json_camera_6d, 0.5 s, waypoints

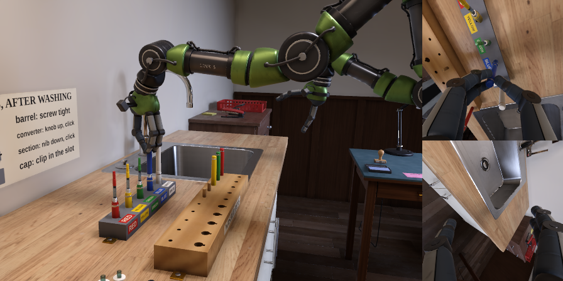R 300 -101 1349, -58 58 57, -53 -80 28, 126, tips 0 -75 146, 12 74 147, -12 74 147. L -165 17 959, 7 99 12, -76 -2 65, 3, tips 0 11 145, 12 -9 146, -12 -9 146. Base. Camera 365, 2 -98 -20
{"right": {"position": [0.300, -0.101, 1.349], "rotation": [-0.622, 0.139, -0.770, -0.528, -0.801, 0.282], "gripper": 0.126, "thumb": [0.000, -0.075, 0.146], "index": [0.012, 0.074, 0.147], "middle": [-0.012, 0.074, 0.147]}, "left": {"position": [-0.165, 0.017, 0.959], "rotation": [-0.648, 0.141, -0.749, -0.758, -0.023, 0.652], "gripper": 0.003, "thumb": [0.000, 0.011, 0.145], "index": [0.012, -0.009, 0.146], "middle": [-0.012, -0.009, 0.146]}, "base": [0.000, 0.000, 0.000]}

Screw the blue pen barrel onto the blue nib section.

{"right": {"position": [0.300, -0.101, 1.349], "rotation": [-0.622, 0.139, -0.770, -0.527, -0.802, 0.281], "gripper": 0.126, "thumb": [0.000, -0.075, 0.146], "index": [0.012, 0.074, 0.147], "middle": [-0.012, 0.074, 0.147]}, "left": {"position": [-0.162, 0.024, 0.961], "rotation": [-0.983, 0.020, -0.185, -0.186, -0.081, 0.979], "gripper": 0.000, "thumb": [0.000, 0.005, 0.143], "index": [0.012, -0.004, 0.145], "middle": [-0.012, -0.004, 0.145]}, "base": [0.000, 0.000, 0.000]}
